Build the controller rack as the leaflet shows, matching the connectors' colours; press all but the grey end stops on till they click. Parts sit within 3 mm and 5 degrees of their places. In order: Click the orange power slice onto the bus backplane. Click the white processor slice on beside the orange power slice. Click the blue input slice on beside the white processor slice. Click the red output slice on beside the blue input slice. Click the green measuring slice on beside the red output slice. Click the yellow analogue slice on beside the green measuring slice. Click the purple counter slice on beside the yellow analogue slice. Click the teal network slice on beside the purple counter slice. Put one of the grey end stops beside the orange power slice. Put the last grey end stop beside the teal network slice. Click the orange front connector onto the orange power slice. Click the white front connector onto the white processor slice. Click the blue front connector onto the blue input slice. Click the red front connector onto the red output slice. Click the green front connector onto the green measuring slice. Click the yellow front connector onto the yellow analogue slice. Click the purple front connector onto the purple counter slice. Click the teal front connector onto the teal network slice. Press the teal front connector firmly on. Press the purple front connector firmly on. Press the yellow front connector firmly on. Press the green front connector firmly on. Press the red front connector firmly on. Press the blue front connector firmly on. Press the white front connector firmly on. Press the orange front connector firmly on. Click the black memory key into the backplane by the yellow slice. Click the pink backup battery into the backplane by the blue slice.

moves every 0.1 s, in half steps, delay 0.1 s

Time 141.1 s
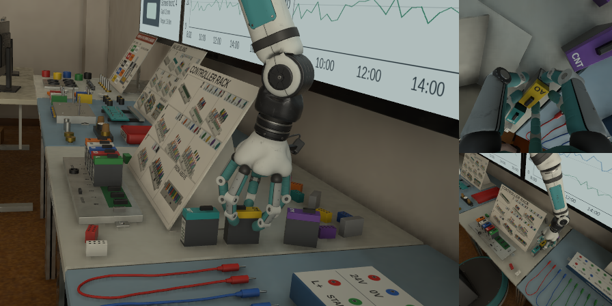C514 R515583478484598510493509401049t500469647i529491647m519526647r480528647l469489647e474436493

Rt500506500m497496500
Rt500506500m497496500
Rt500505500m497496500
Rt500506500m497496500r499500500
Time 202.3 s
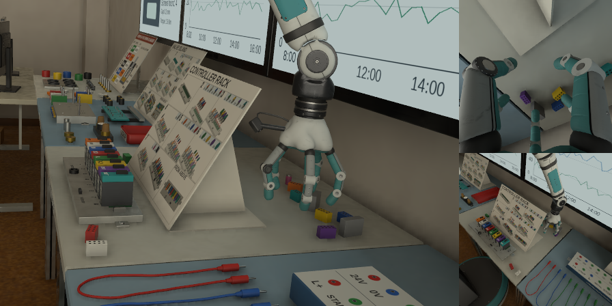C514 R541579505499600500595501530105t500439647i558481647m535549646r464549646l442481647e480435512

R507492606504572494500
R507496596506564496500
R509502580506554496500
R507508560504540498500
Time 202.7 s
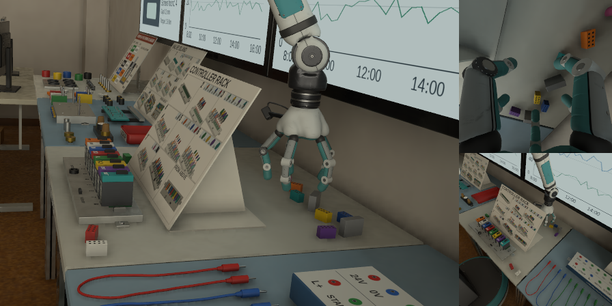C514 R543578528503600502598498479105t500439647i558481647m535549646r464549646l442481647e481433525

R506510538502524500500
R504508520502512500500
hold
hold
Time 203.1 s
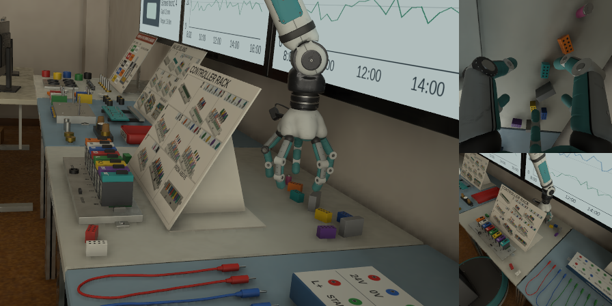C514 R544580535503600503593498463105t500439647i558481647m535549646r464549646l442481647e481436531

hold
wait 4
R500496498
hold
hold
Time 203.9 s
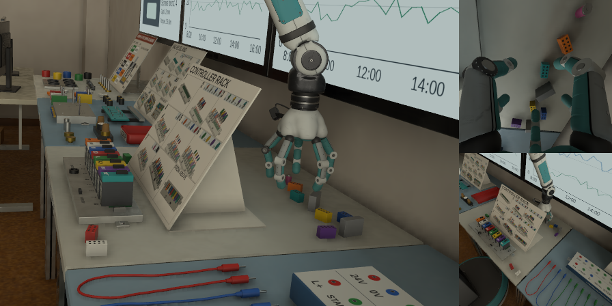C514 R545580535503600503593498463105t500439647i558481647m535549646r464549646l442481647e481436531

hold
R498514498504502500500
R500528496506502502500t500502500i498500500m499499500r501498500l501500500
R498534496t500504500i495501500m497496500r503496500l505501500
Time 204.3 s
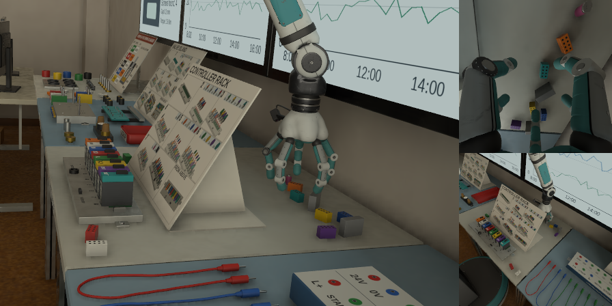C514 R545582535503600504593499462105t500439647i558481647m535549646r464549646l442481647e481437530

R498528500t500501500i499500500m499499500r501499500l501500500
R498518500t500501500i499500500m499499500r501499500l501500500
R498510500t500505500i494502500m496495500r504495500l506502500
Rt500501500i499501500m500499500r501499500l501501500
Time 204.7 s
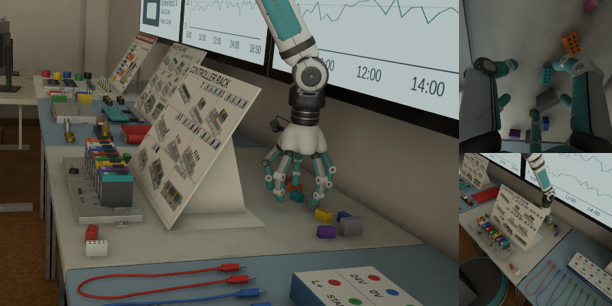C514 R545588535502600505593500462100t500441647i555482647m534547646r466547646l445482647e480445529

Rt500503500i496502500m498496500r503496500l504502500
Ri499501500m499499500r501499500l501500500
Rt500505500i495501500m497496500r503496500l505501500
Rt500508500i493502500m497496500r503496500l507502500
Ri495501500r503496500l505502500
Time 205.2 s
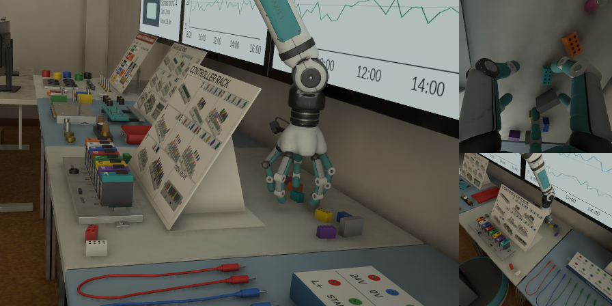C514 R545588535502600505593500462092t500446647i551484647m531543646r469543647l449483647e480446529

Rt500505500i495502500m497496500r503496500l505502500
Rt500501500i499500500m499500500r501499500l501500500
Rt500503499i494502499m496496499r504496499l505502499
Rt500507498i490503497m493492498r507492498l510503497
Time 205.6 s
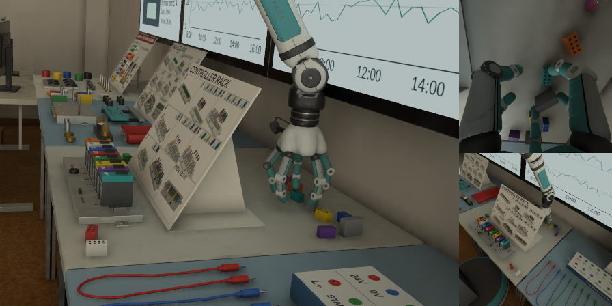C514 R545588535503600505593500462082t500452647i546485647m530540646r470540647l454485647e480446529

Rt500510497i485505496m490487496r510487496l515505496
Rm490489497
Rt500497502i505498502m497502501r503502501l495498502
R498492500m499505502r501505502
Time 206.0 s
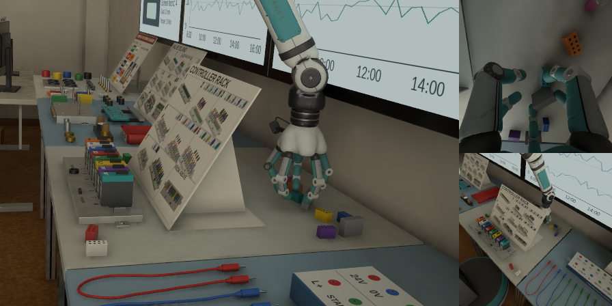C514 R545588535502600505593500462065t500462644i532490643m529530645r471530645l468490643e480446529

R498484500m498506502r502506502
R498474500m496504501r504504501
R500468500m495503501r505503501
R500476498i501500500m494502500r506502500
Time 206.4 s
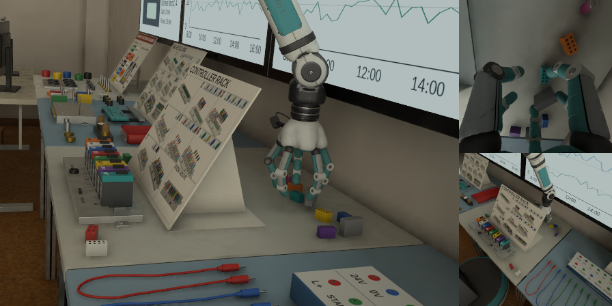C514 R545585535503600505593500462076t500456647i542486646m529537647r470537647l458486646e480442530

R498490498
Rm494500499r507499499
Rm493499499r507499498
R498496498500502500500m493498499r508498498
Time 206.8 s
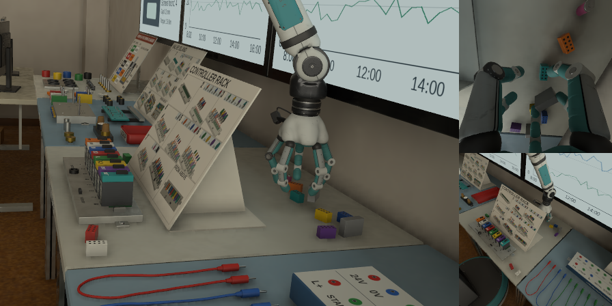C514 R545583535503600505593500462078t500456647i542486646m529539648r471539648l458486646e481439529

R494486484500506500500m492497498r508498498
R488474466500512502500r509497498
R479466436498524504500m491497498
R469464408494534506500m491497498r509497498
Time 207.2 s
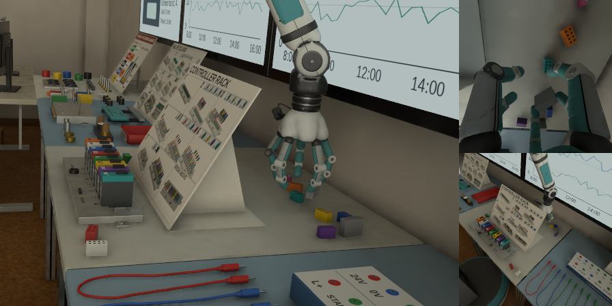C514 R543579529502600505590501456077t500456647i542486646m529538647r471538647l458486646e481436527

R465466390494540506500m490497498r510497498
R463470382494544506500
R460472377496546506500m489497498r511497498
R458472379498546506500
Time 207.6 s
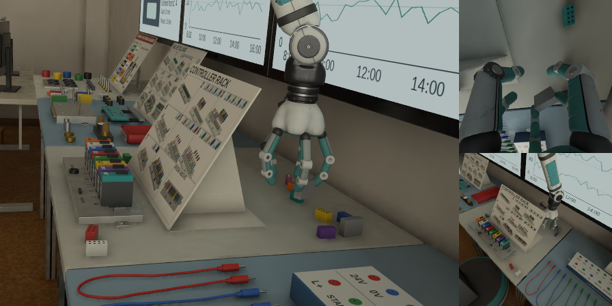C514 R536572505499600501571502430076t500456647i542486646m529537647r472537647l458486646e480426515

R452470381500546506500m488497498
R443468387500546506500r512497498
R429464397500546506500m487497498r512496498
R417462411500544504500m487496498r513496498
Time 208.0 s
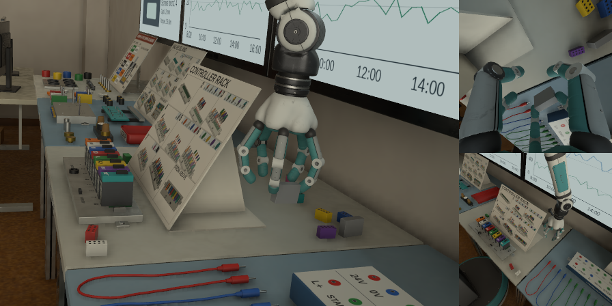C514 R525566479495600502542504409076t500456647i542486646m529537647r472537647l458486646e476419499

R411460429498540502500
R407462453498534502500m486496498r514496498
R410468487498524500500
R414476521496514498500
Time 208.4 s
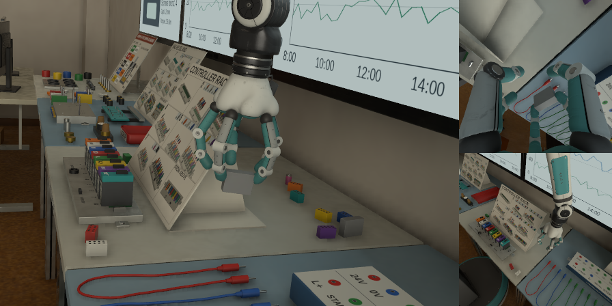C514 R505558465495600504515504401075t500456647i542486646m528536647r472536647l458486646e468407486

R417486557496506498500m485497497r515496497
R419492583498500498500
R425498597498494498500m484497497r516497497
R433500601498490498500
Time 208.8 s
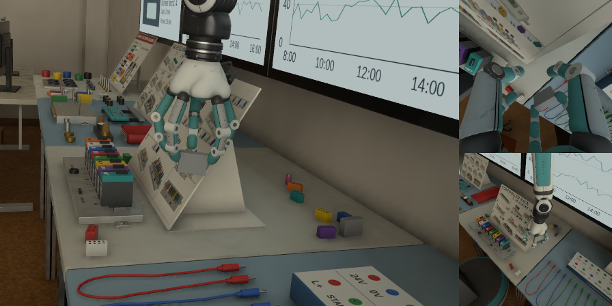C514 R488556478497600502511502401075t500456647i542486646m528536647r472536647l458486646e465396489

R435502607498482498500
R433506611500476498500m483497496r517496496
R435506613500476498500
R435506615500478500500r518496496
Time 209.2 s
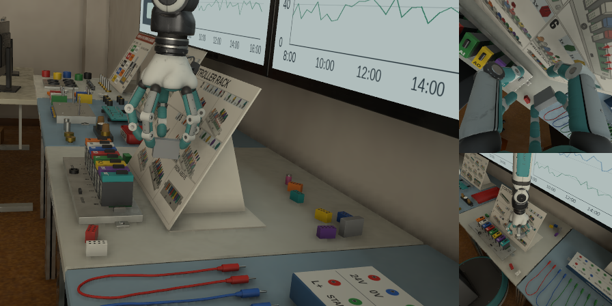C514 R473557502499600500525501403074t500456647i542486646m528536647r472536647l458486646e469392501

R435506615500484500500
R435506613500492498500m482497496
R435506611r519497496
R437506609m481497496
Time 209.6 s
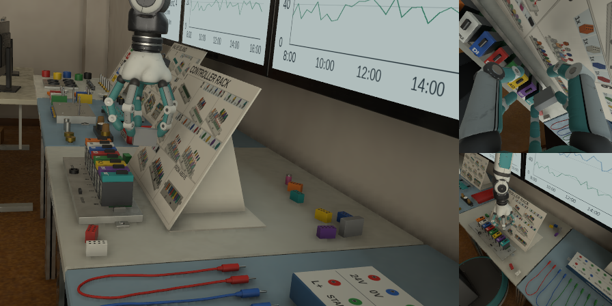C514 R459558527500600499535499406074t500456647i542486646m528536647r472536647l458486646e474394524

R441506603
R445506597
R445506593r520497495
R447508593502502500500m480498495
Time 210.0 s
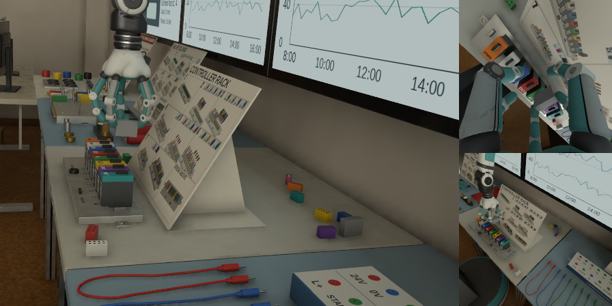C514 R446560550500600499535499406074t500456647i542486646m528536647r472536647l458486646e471398556

R447508593r521497495
R447512591502502500500
R447516589502502498500m479497495
R451526583500502496500r522497495
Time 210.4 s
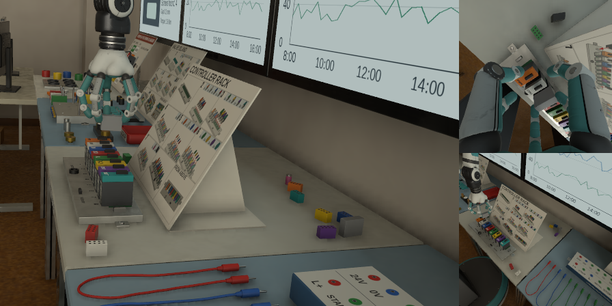C514 R434562570501600498534498406075t500456647i542486646m528536646r472536647l458486646e454400585

R455538571500500496500m478497495
R463554552500500496500
R472564530498500496500
R482558514m477497495r523497495
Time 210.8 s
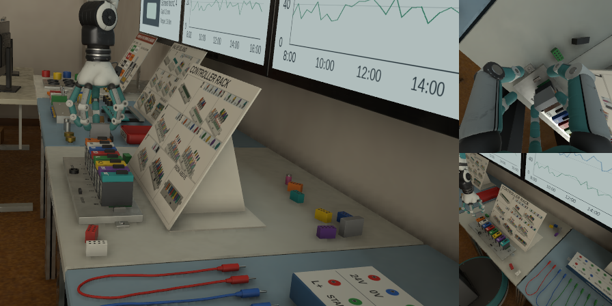C514 R425573584504600497533496406074t500456647i542486646m528536646r472536647l458486646e434408603

R490540504502500498500
R496522500
Rm476497495r524497494
hold
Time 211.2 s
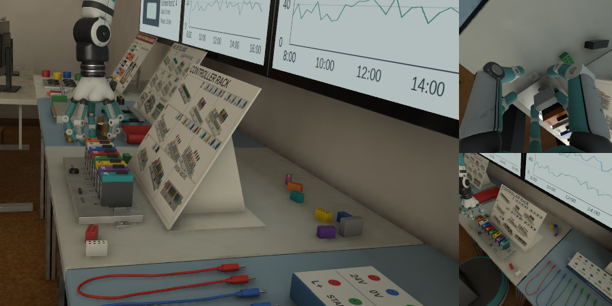C514 R423581586506600497533495406075t500456647i542486646m528536646r472536647l458486646e429419608

R500498498500500500500
R500498498m475496495r525497494
hold
Rr525496494
Rm474495494
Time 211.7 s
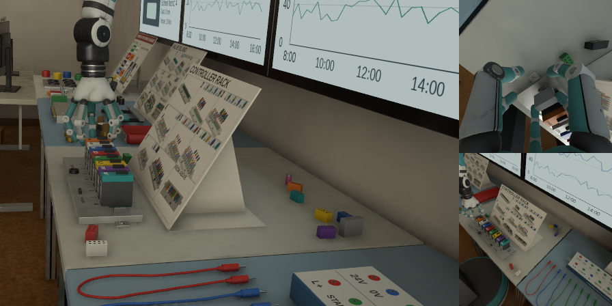C514 R424581586506600497533495406075t500456647i542486646m528537647r472536647l458486646e429419608

hold
R498502496502498500500m473495493r526496494
R496506496504496500500
R498508496r526496493
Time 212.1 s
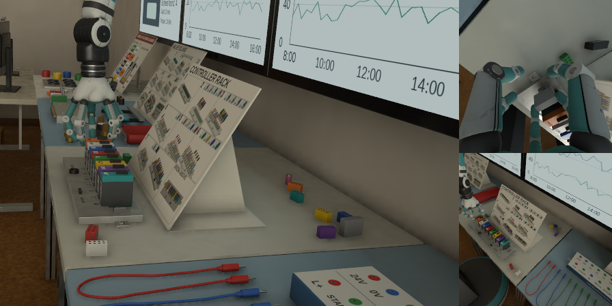C514 R423581586506600498534496406075t500456647i542486646m528537647r472537647l458486646e430419607

R500506498
R500506498m473495492r527495493
R498508498m472494492
R498506498
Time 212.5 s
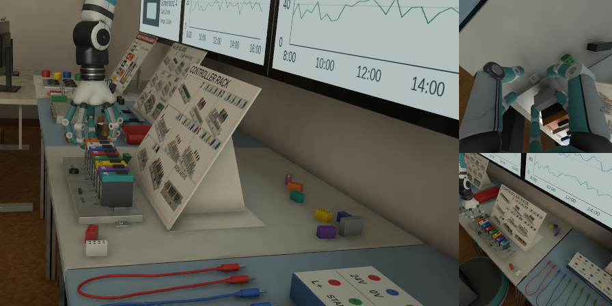C514 R423583586506600499535497406075t500456647i542486646m528537647r472537647l458486646e430421607

R498504498r528495492
Rm472495492
hold
Rm471495492r529495492
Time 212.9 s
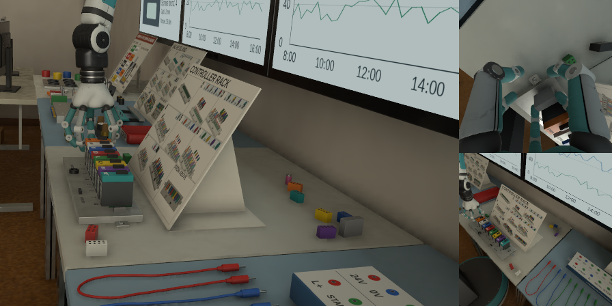C514 R423584586506600499535497406075t500456647i542486646m528536647r472537647l458486646e430422608

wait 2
Rm471495491
Rm470495491r530494491
R500498496
hold
Rm470495491
Rr531494491
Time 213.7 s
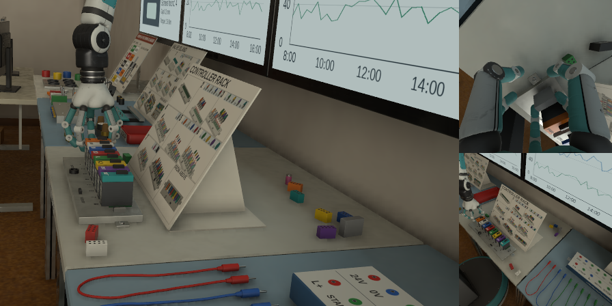C514 R423584585506600499535497406074t500456647i542486646m528536647r472536647l458486646e430422608

hold
Rm469495490r531494490
R498502498
R498504498r532494490
R498504498
R500504496m468494490
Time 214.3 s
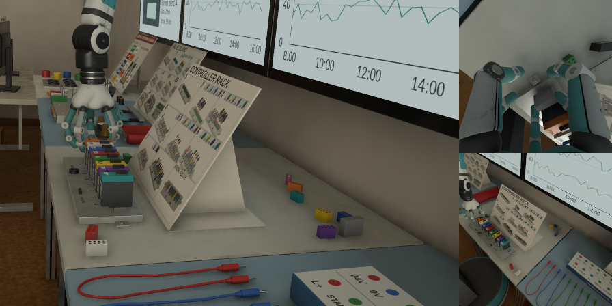C514 R423585585506600499535497406074t500456647i542486646m528536646r472536647l458486646e430423608

R500504496r532494490
hold
R498500498r533494490
R498498498m467495490
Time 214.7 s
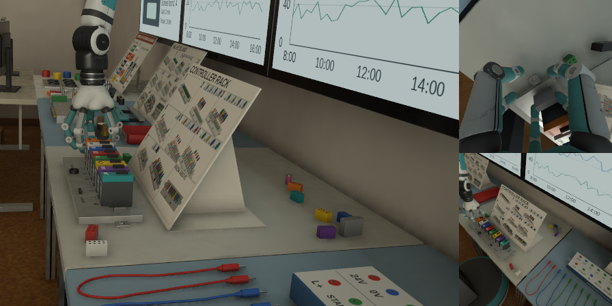C514 R423585585506600499535497406074t500456647i542486646m528536646r472536646l458486646e430424608

hold
Rr533495490
Rm466495490
Rr534495490
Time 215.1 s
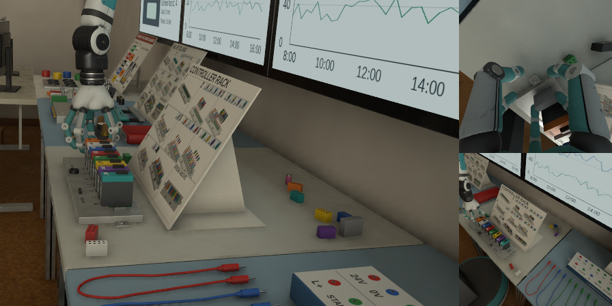C514 R423585585506600499535497406074t500456647i542486646m528536646r472536646l458486646e430424608

Rt500499500l499500500
R498498500t500497499i502499500m467497490r533497490l497499500
R498498502t500499500i501500500m466495490r534496490l499500500
R498498504t500497500i504499500m468498491r532498491l497499500
R496498504t500499500i501500500m467497490r533498490l499500500
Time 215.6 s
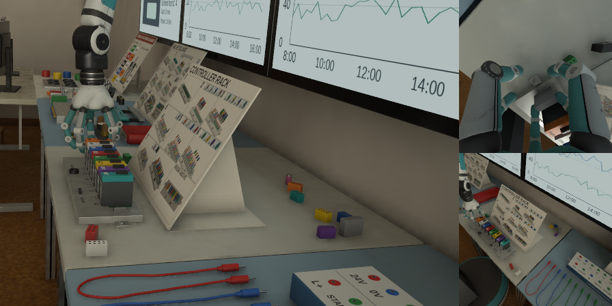C514 R423585586506600499535497406076t500454646i543486646m528537647r473537647l456486646e430424608

R496500506t500496500i504499500m469500491r531501491l496499500
R496500506t500499500i501500500m468498490r531498490l499500500
R498500506t500497500i504499500m469499491r529499491l496499500
R498500504t500499500i501499500m469497491r529497491l499500500
